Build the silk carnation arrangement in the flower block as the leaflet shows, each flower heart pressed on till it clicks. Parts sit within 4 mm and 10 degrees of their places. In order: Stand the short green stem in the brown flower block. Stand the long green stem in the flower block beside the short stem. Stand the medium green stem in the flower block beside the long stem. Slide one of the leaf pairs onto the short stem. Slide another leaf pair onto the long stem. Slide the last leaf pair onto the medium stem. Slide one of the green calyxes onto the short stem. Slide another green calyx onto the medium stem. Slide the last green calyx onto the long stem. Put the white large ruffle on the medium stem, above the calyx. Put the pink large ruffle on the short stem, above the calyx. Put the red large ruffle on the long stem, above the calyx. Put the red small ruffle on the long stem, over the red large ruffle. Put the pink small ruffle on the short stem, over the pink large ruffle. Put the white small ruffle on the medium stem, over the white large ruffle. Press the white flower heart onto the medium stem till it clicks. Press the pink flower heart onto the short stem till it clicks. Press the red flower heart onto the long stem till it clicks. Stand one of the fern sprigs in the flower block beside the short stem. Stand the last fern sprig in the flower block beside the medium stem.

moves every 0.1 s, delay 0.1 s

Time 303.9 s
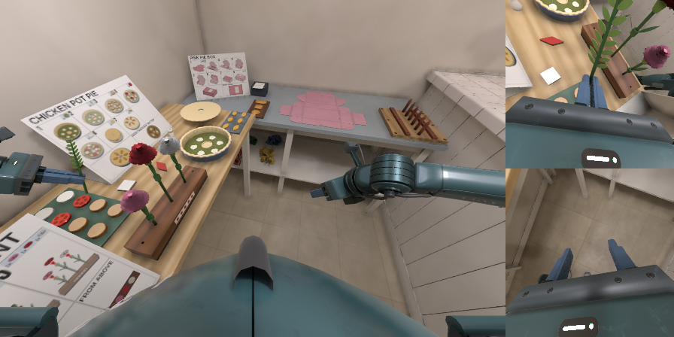C546 R553606329483586548593498536066e627541267 L383590328566566537556490418005e365540235 E500546

hold
hold
hold
L501500499
L506502494501503498500
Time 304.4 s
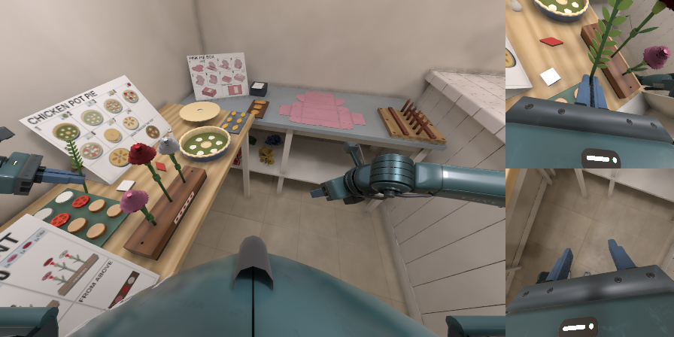C546 R553606329483586548593498536066e627541267 L383590328566565537556490418005e365540235 E500546

L512505487502507496500
L520508479504511494500
L526510473505514493500
L528511470505516492500
L528512470505516492500
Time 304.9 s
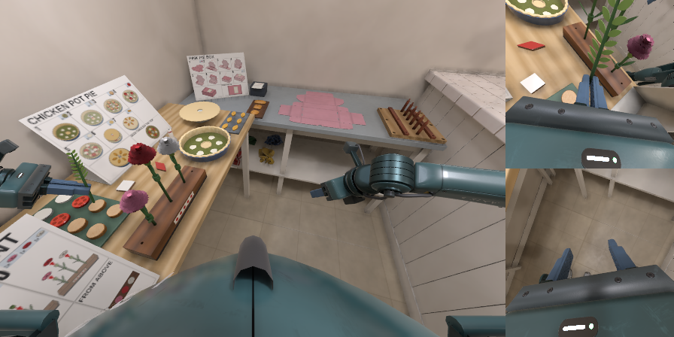C546 R553606329483586548593498536066e627541267 L391593319576558530542491410005e365540232 E500546

L527513470505516492500
L526514470505516492500
L525514471505516492500
L524515472505515493500
L519512478504512495500
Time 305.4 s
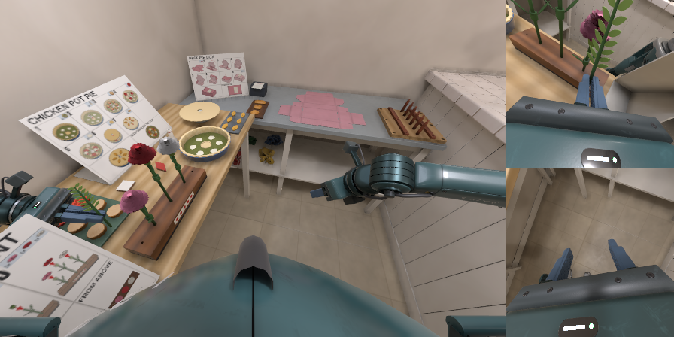C546 R553606329483586548593498536066e627541267 L406601303589544509512496401005e365540232 E500546

L513509485503508496500
L506505493
L502502498500501499500
hold
hold
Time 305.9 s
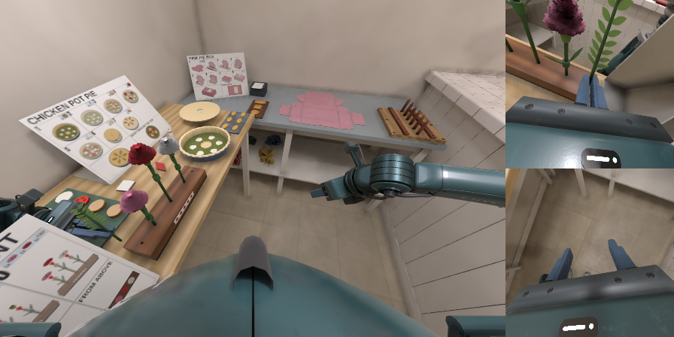C546 R553606329483586548593498536066e627541267 L412605296593538499499500400005e365541234 E500546

hold
hold
L499499500
hold
L500499501
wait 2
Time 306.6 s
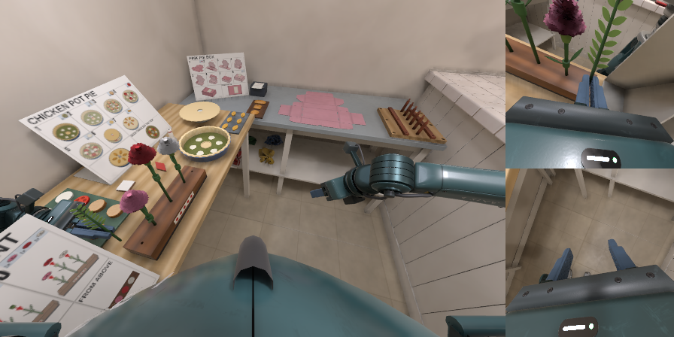C546 R553606329483586548593498536066e627541267 L412605296593538499499500400005e365541234 E500546

hold
L509502500
L519505500
L525506501500500501500
L525506501
L518506501
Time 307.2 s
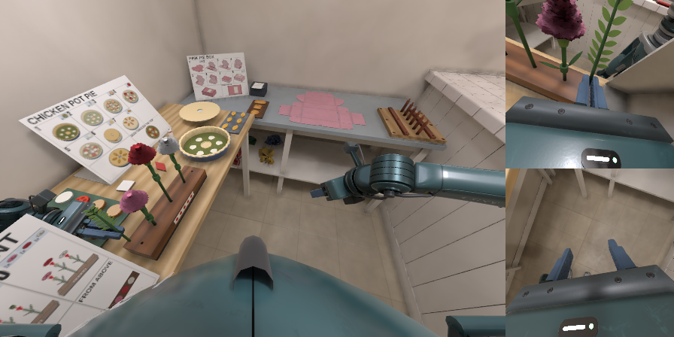C546 R553606329483586548593498536066e627541267 L419606296593538499499500400005e365541235 E500546

L509506500
L503507500
L501507500
hold
hold
